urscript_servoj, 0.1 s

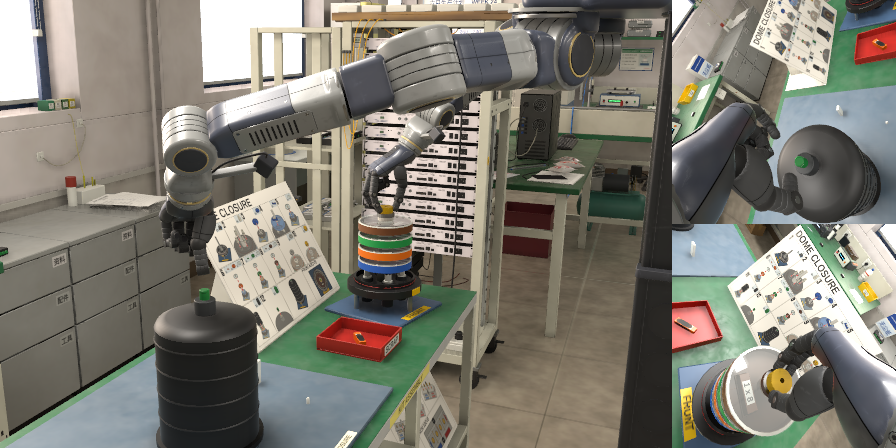R joints 48 92 -122 103 57 -25 40, 479 -141 246, -1 0 -100, 80 60 -1, 23, tips 14 27 124, 24 65 126, 6 66 125, -10 43 56, -22 41 51. L joints 67 86 -110 41 -39 69 90, 510 509 278, 0 0 -100, -64 77 0, 30, tips 16 -16 107, 16 -78 107, 7 -44 74, -10 -40 66, -21 -39 59. Torso joints 770. Base. Camera -111 1341 611, 42 -87 -25, -90 -44 0
servoj([0.8400, 1.6028, -2.1352, 1.7938, 0.9981, -0.4409, 0.7011]) # right
rq_move(194) # right
set_thumb([0.014, 0.027, 0.124]) # right
set_index([0.024, 0.065, 0.126]) # right
set_middle([0.006, 0.066, 0.125]) # right
set_ring([-0.010, 0.043, 0.056]) # right
set_little([-0.022, 0.041, 0.051]) # right
servoj([1.1657, 1.4957, -1.9165, 0.7180, -0.6805, 1.2079, 1.5742]) # left
rq_move(176) # left
set_thumb([0.016, -0.016, 0.107]) # left
set_index([0.016, -0.078, 0.107]) # left
set_middle([0.007, -0.044, 0.074]) # left
set_ring([-0.010, -0.040, 0.066]) # left
set_little([-0.021, -0.039, 0.059]) # left
set_torso([0.770])
set_base([0.000, 0.000, 0.0000])

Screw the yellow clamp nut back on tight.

servoj([0.8713, 1.4100, -1.9941, 1.8678, 0.6762, -0.8284, 1.0868]) # right
rq_move(233) # right
set_thumb([0.018, 0.045, 0.119]) # right
set_index([0.023, 0.056, 0.123]) # right
set_middle([0.005, 0.059, 0.123]) # right
set_little([-0.021, 0.041, 0.052]) # right
servoj([1.1651, 1.4947, -1.9162, 0.7149, -0.6802, 1.2093, 1.5722]) # left
set_thumb([0.015, -0.016, 0.107]) # left
set_index([0.016, -0.077, 0.108]) # left
set_ring([-0.010, -0.040, 0.065]) # left
set_little([-0.022, -0.039, 0.059]) # left
set_base([0.000, 0.000, 0.0001])
